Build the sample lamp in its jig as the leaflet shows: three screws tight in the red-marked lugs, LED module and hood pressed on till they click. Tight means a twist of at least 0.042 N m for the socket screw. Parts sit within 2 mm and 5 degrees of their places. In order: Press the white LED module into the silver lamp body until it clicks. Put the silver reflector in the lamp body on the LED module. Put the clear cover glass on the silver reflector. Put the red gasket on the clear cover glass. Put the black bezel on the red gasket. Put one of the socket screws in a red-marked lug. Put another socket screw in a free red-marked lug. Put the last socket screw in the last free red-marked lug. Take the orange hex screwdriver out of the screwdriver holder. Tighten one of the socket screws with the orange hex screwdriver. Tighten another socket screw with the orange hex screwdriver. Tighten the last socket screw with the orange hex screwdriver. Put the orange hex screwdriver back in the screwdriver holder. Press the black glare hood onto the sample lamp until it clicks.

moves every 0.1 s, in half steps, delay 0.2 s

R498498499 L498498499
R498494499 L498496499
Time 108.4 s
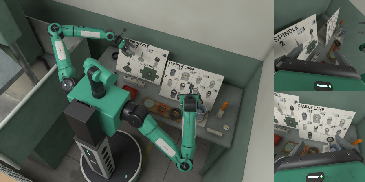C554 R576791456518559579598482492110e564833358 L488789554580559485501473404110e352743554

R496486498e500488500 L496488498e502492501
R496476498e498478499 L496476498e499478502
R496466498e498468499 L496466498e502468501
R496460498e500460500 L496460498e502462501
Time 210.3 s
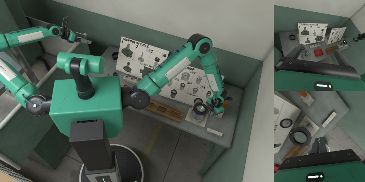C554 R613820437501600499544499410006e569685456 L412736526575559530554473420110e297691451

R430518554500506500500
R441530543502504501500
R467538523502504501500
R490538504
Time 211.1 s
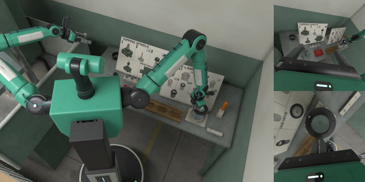C554 R593830453500600500538500407006e565686462 L413736526575559530554473420110e297691451

hold
hold
R499498497
hold
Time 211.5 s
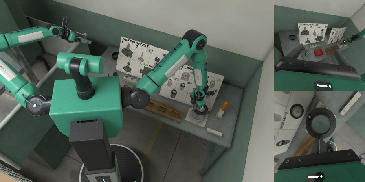C554 R593830454500600500538500407006e565686462 L412736526575559530554473420110e297691451

hold
hold
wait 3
R498498495
hold
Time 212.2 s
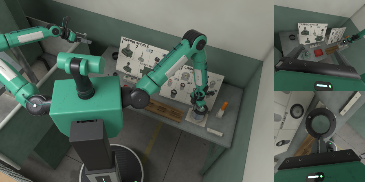C554 R593830454500600500538500407006e565686462 L412736526575559530554473420110e297691451

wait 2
R498498499
hold
R498500499
R498504499
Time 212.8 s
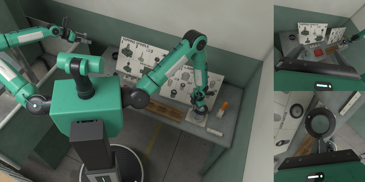C554 R593830453500600500538500407006e565686462 L412736526575559530554473420110e297691451

R499506497
R499506497
R499506497
R499506497
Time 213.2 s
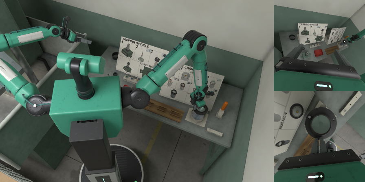C554 R593831454500600500538500407006e566687462 L412736526575559530554473420110e297691451

R498504499
R499498497
hold
hold
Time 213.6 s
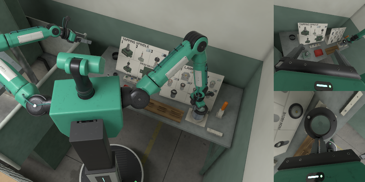C554 R593832454500600500538500407006e567688462 L412736526575559530554473420110e297691451

hold
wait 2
R498498499500500500514
R498498499500500500507
hold
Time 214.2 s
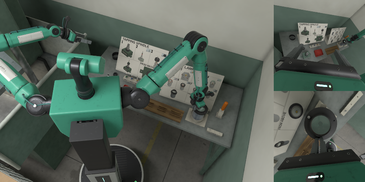C554 R593832454500600500538500407006e567688462 L412736526575559530554473420110e297691451

hold
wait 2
R497494497
R499470497
R502446494
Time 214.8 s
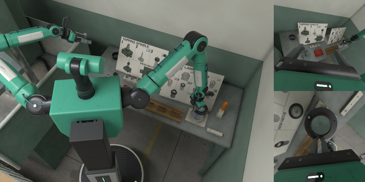C554 R593832454500600500538500407013e566688462 L412736526575559530554473420110e297691451

R526450474
R554466449
R570484434500494500500e528512475
R575496429500482500504e539518464
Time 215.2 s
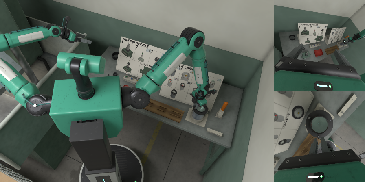C554 R595824452500600500538500407013e562683463 L412736526575559530554473420110e297691451

R561500441499452502500e540514456
R546500456499418502497e535504447
R536498465500400500500e532500444
R531498467500398500500
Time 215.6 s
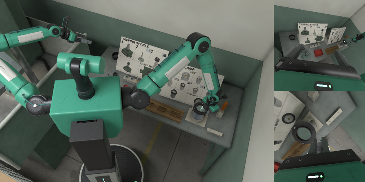C554 R611822438500600500554500416017e569686455 L413736526575559530554473420110e297691451

R527498470500396500500e519504465
R523500475500396500500e511506483
R522500479499396502500e509512493
R522500479499398502504e510514496
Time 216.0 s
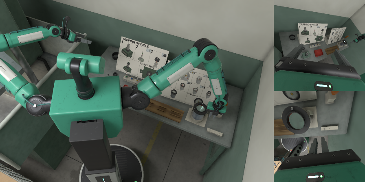C554 R618822432500600500597500477014e575686444 L412736526575559530554473420110e297691451

R518506482501398503500e510516496
R513510484501396503497e510516496
R507516488502396501500e510518496
R503522493500396500500e513520495
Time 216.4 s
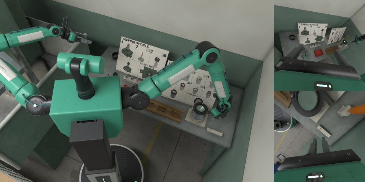C554 R623823428500600500585500552018e578689442 L412736526575559530554473420110e297691451

R502528494500396500500e512524496
R501528498501396503500e512526498
R496530498501396503500e512526498
R498530499500398500500e513524495
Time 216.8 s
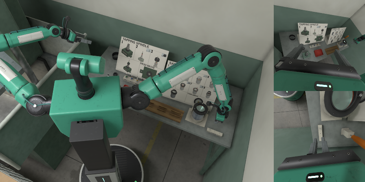C554 R625828426500600500524500597015e580693440 L412736526575559530554473420110e297691451

R499532497500396500500e513526495
R499530497501396503500e512528498
R497530497499398502500e512528498
R498530499500398500500e510526496
